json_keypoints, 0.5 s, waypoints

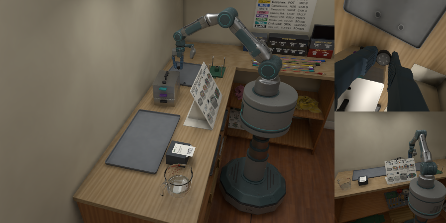R 659 -151 173, -1 0 -100, -99 -11 1, 25. Base. Camera 152 1696 1116, 26 -77 -58, -95 -30 -3
{"arm": {"points": [659.4, -151.5, 292.5, 681.1, -148.8, 172.4, 636.0, -153.7, 172.7]}, "base": [0.0, 0.0, 0.000]}

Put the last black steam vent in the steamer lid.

{"arm": {"points": [699.7, -66.0, 338.8, 708.6, -65.1, 218.7, 688.3, -67.4, 218.9]}, "base": [0.0, -0.4, 0.000]}
